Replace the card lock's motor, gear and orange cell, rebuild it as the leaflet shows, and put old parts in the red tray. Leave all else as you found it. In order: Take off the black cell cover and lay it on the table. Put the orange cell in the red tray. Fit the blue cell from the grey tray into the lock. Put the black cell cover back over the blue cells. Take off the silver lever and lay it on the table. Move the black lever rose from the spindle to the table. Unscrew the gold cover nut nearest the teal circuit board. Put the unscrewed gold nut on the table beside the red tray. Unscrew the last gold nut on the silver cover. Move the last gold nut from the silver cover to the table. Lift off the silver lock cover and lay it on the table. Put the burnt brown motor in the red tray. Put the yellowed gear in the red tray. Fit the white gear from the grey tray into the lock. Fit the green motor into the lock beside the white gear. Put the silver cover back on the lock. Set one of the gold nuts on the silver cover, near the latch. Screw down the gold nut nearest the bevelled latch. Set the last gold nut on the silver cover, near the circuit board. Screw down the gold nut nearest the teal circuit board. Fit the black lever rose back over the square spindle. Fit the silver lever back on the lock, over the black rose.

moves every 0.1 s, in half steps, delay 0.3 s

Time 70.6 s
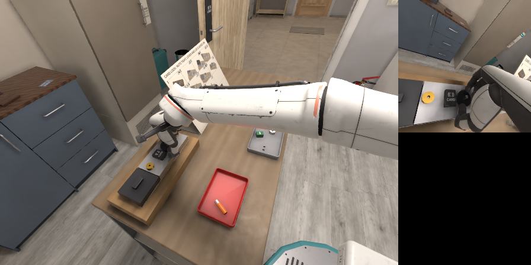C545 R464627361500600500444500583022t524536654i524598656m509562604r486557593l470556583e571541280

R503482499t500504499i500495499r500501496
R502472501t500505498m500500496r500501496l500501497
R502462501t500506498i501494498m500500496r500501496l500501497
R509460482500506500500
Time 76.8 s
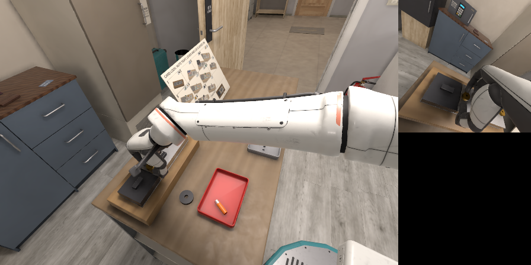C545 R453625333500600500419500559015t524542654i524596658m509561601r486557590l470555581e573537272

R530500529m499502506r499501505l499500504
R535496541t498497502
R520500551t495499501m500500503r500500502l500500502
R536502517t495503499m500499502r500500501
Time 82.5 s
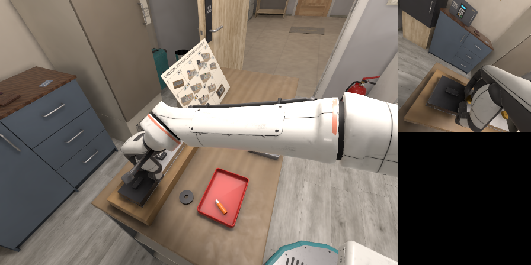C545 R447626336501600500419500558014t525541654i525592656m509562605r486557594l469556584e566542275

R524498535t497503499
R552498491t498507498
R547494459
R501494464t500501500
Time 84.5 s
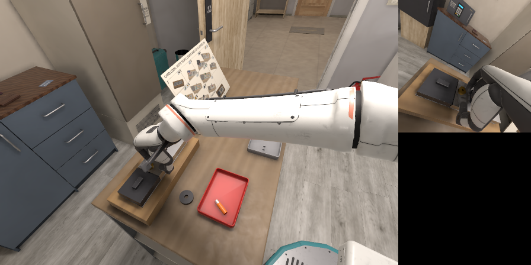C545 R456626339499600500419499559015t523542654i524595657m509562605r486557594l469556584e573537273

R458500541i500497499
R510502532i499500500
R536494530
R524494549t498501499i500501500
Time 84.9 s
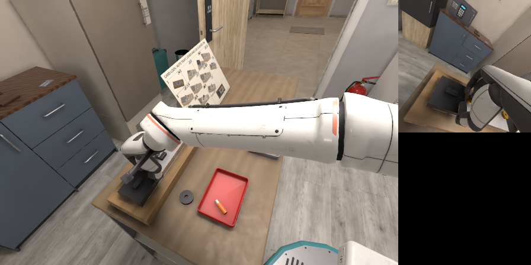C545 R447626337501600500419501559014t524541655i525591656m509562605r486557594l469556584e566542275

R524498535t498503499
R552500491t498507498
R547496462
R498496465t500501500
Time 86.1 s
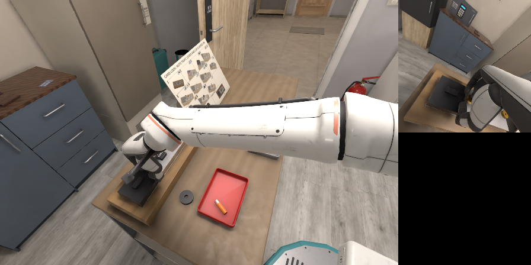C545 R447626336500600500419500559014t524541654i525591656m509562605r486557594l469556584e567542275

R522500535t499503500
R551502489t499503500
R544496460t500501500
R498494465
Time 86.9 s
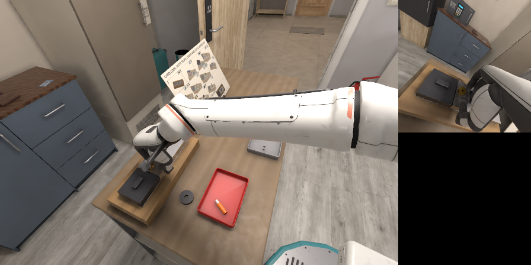C545 R455625338499600500419499559016t524542655i524595657m509562605r486557594l469556584e573537273

R480498521i500498500
R505502537
R521498534i500501500
hold
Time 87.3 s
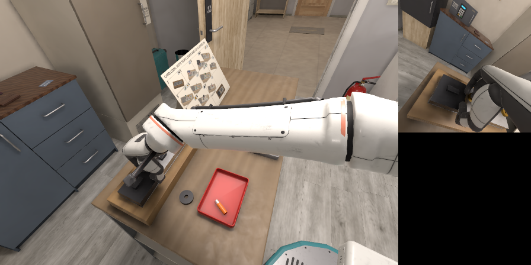C545 R450626334501600500419500559014t524541655i524591657m509562605r486557594l469556584e570539273

R504498502
hold
hold
Rt500505500i500495500
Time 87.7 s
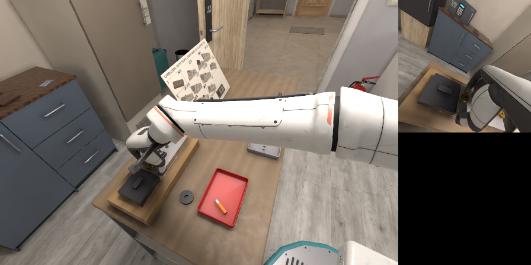C545 R452626338500600500419500558014t524542655i525592657m509562605r486557594l469556584e571539274

hold
Ri501495500
Rt500498500i500499499
Rt500501499i500496498m500500499r500500499l501500499
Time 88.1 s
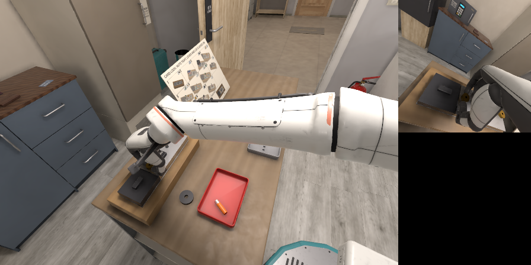C545 R452626338500600500419500558009t524545655i525590657m509562605r486557594l469556584e571539274

Rt501504498i501494497m500500495r500500496l501501496
Rt501506497i502492497
Ri501493497m500500495r500500496l501501496
R503496499500494500500t500506498i501492497m500500496r500500496l501501497
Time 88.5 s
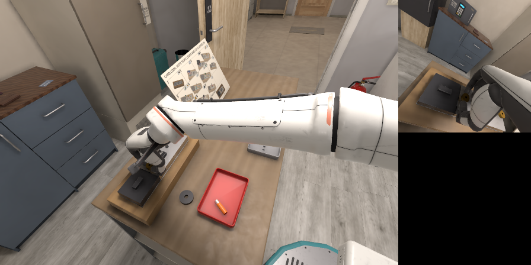C545 R452626338500600500419500559009t524545654i525588656m509562603r486557592l470556583e571539274

R503492499500482500500m500500496r500501496l501501497
R502490501500474500500m500500496r500501496l500501497
R502490501499472502500m500500496r500501496l500501497
R502492501499480502500m500500496r500501496l500501497
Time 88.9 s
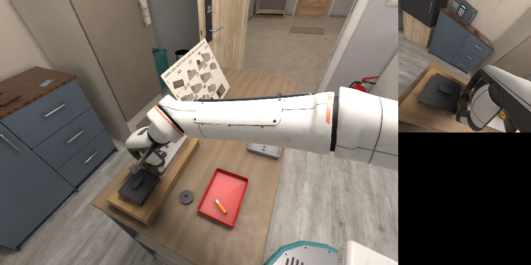C545 R452626338501600500415500553008t524546654i525587656m509562597r486557587l470557578e571539275

Rm500500496r500501496l500501497
R504494502500498500500
R504490502t501505498i501494498m500501497r499502498l500501498
R503488499t500503499i500497499m500502498
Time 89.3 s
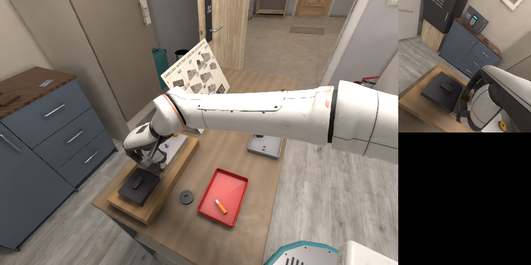C545 R452624338500600501409500541008t524546654i525587656m509562592r486559582l469559574e571539276

R503486499t500502500m500502500l501500500
R508484493t500502499m500501502r500501501l501499501
R518478483500504500500r500500501l501499502
R530482464500506500500m500499502r500500501
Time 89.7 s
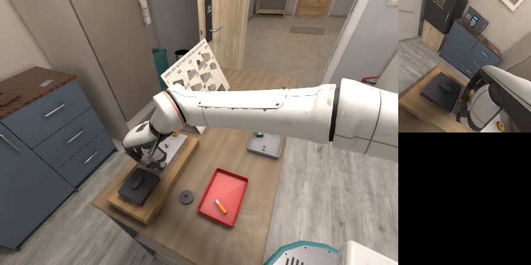C545 R452622338500600501409500541010t524545655i525587657m509564590r486560580l469560573e572539276

R544496446500508500500
R556514432500508500500t501504499i501496498m501500500
R561524428500510500500t501505499i501495498m500501498r500501499l500500499
R562530429499510497500t501506498r500501498
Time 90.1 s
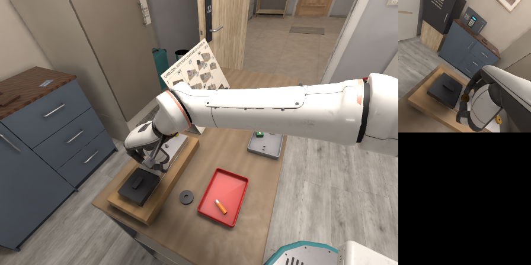C545 R458620331500600500410500544009t524545654i525587657m509563592r486560582l469559574e578534271

R562538429499510497500t500506498i501494497
R558542433499510497500t500507498i501493497m500500499l500500499
R553544438499508497500
R548544444499508497500i501492497
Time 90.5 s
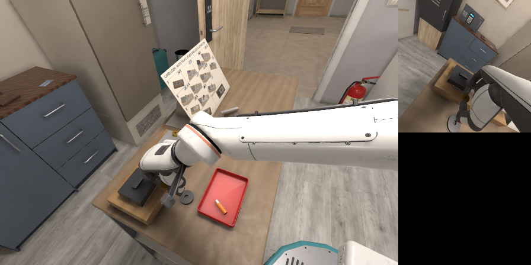C545 R471627315499600501414499551009t525545654i525587657m509564590r486561580l469559573e591527261

R540542453498508499500
R528542468498506499500
R517540480
R510536489499502497500
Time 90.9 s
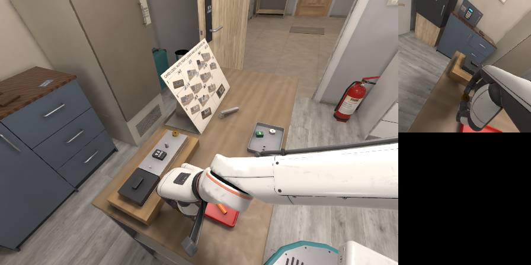C545 R481637303499600501418499557009t525545654i525587656m509564589r486561580l468559572e598525256

R505526496t501505498i501495498m500500499r499501499
R503514499498500499500t500503499i500497499m501500500
Rm500500502r500500501l501500501
Rr500499502
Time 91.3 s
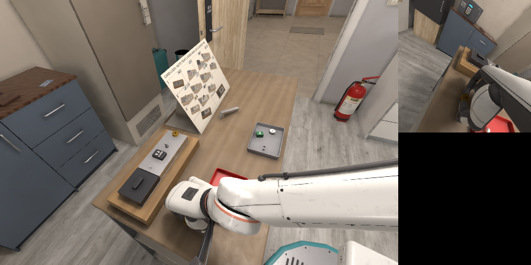C545 R484645300500600500419500558009t525545655i525587657m509564589r485561580l468559572e597526256

R502498501i501496498m500499502l501499502
hold
Rt500502499i500498499
Rt500501500i499500500m500501499r500500499l500501499
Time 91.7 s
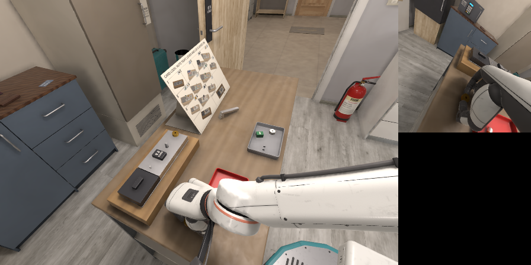C545 R484645300500600500419500558009t525545655i525587657m509564591r486561581l469559574e596526256

R502496501t500499500i500501500
Rt500498500i500502500
Rt500497500i500502500
R500496500t500497500i500503500
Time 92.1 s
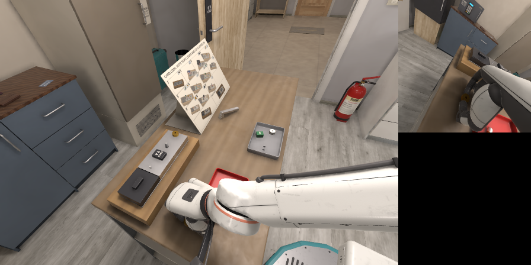C545 R484645300500600500419501558011t524544655i525589657m509564591r486560581l468559573e596526256

R500486500t500497500
R503472499t500499500i499502500m500499505r500499503l500499502
R501458514500496500500m499499508l502496505
R495452540500488500500i500501499m499500508r500498509l501498504
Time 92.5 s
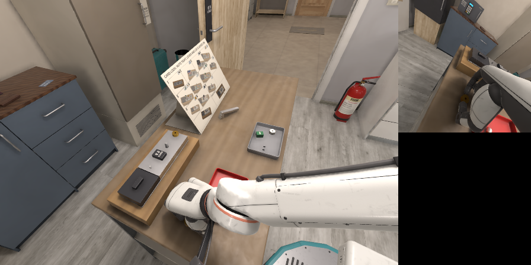C545 R483644300500600500419500558015t524541655i525591657m509564591r486560581l468559573e597526256

R491454561500482500500m500499508r500499506l502497505
R490458574500480500500m500498506r500500505l501498504
R490462579500480500500m500499505r500500503l501498504
R487464588500480500500r500500503
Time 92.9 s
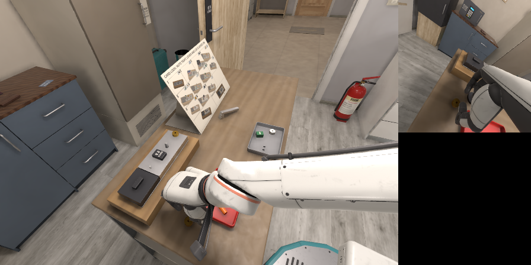C545 R482634307500600500414500552016t524541655i524593656m509563600r486558589l469556578e599525257

R486466595500478500500l501501502
R487466597501476503500r500499502
R488468600501476503500i500499500l500501501
R487470602502476501500l500501502
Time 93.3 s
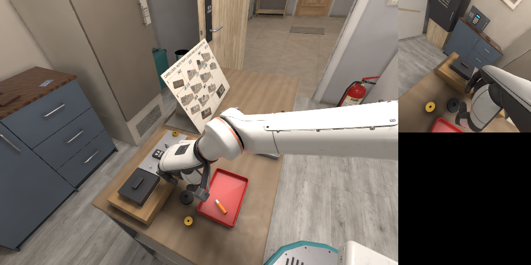C545 R479627326501600500407502537015t524541655i525593656m509562605r486558592l470554583e593528265

R485474601502478501500
R486476599499478502500
R486480599499478502500m500500501
R487484597501478503500
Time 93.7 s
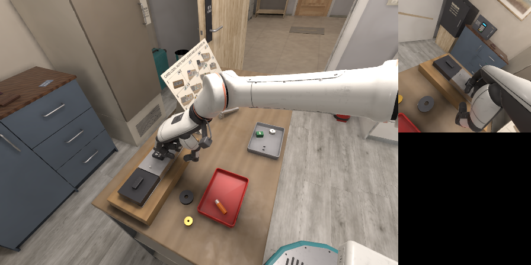C545 R476620348501600500402501520015t524541655i525593656m509562605r486557593l470555585e584534278

R489488589502480501500
R488492578502484501500
R490500565501486503500
R493510551499488502500
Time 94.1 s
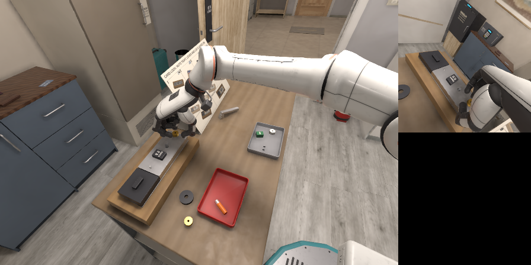C545 R473617372501600500400501501015t524541655i525593656m509562605r486557594l470555585e574548296

R496516534500492500500
R499512515
R501502503
R501496498502500501500
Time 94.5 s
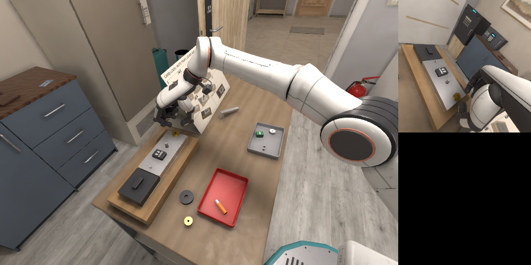C545 R472619382501600500400501493015t524541655i525593656m509562605r486557594l470555585e568563308

hold
hold
hold
hold
R499498497
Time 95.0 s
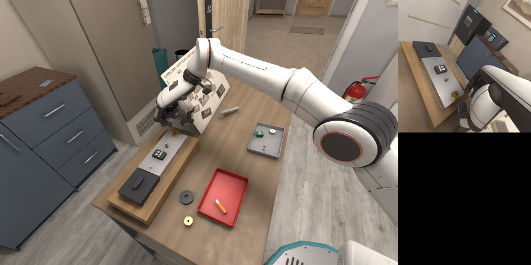C545 R472619382501600500400501493015t524541655i525593656m509562605r486557594l470555585e568564308

hold
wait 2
R501514498
R503528499
R503530499
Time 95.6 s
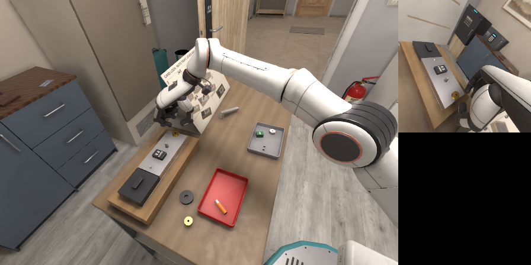C545 R471619382500600500400501493015t524541655i525593656m509562605r486557594l470555585e568564308

R505522498
R517512498
R526502493
R509496475
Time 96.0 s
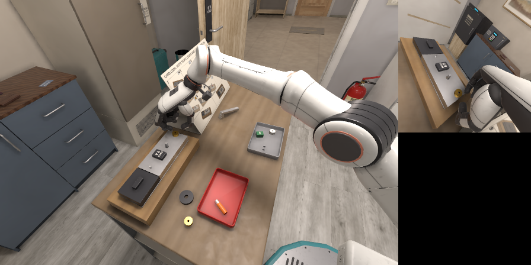C545 R472626382501600500400501493015t524541655i525593656m509562605r486557594l470555585e568563308

R487496457
R498498444
R517500446i501494498
R484496467i501494498
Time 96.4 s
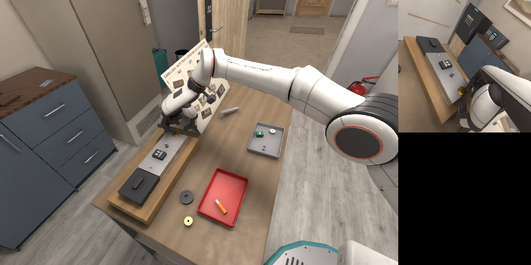C545 R473626378500600500400500494017t524541655i524597658m509562606r486557594l470555585e571557304

R437498487i501494498
R454502514i500499500
R503502538i500501501
R507494547
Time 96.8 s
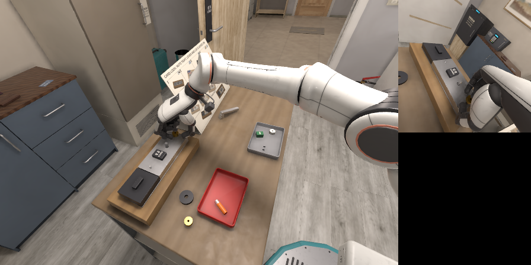C545 R468626371500600501400500493015t524541655i525591656m509562606r486557594l470555585e569555301

R481498549t494501499
R496502534t494505498
R544504514t497508498
R568494500t499504499
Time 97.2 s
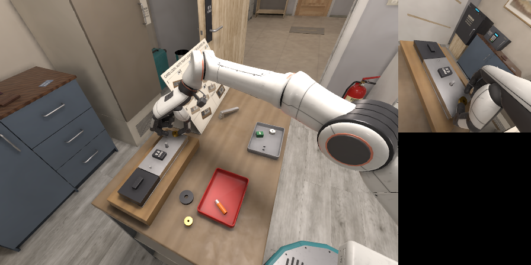C545 R466625379501600501400501493021t525535656i525592657m509562606r486557594l470555585e565566308

R530492477t501500500
R496500457t502499500
R505502444i501496498
R514498453i501494497
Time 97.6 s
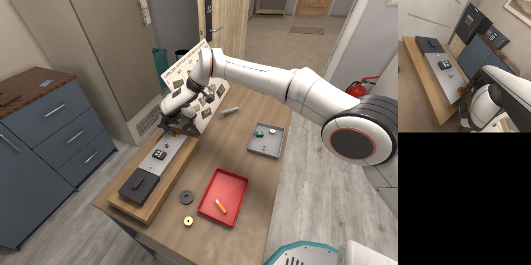C545 R474625380500600501400500493015t522542654i524596658m509562606r486557594l470555585e571558305

R470496471i501494497
R434500492i500495498
R465502520i500500501
R506498540
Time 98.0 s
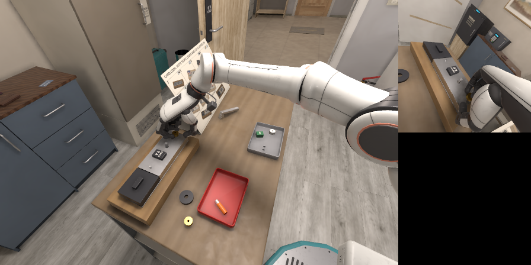C545 R469625370500600500400500493014t524541654i525592656m509562606r486557594l470555585e571552300

R502496548i500501501
R479498548t494502500
R504502531t495506499
R553504512t498507499
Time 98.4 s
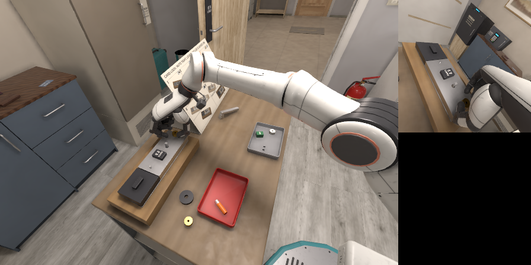C545 R467625377501600501400501493020t528536656i525592657m509562606r486557594l470555585e567562306

R564494495
R522494471t501500500
R493500453i500499499
R508502443
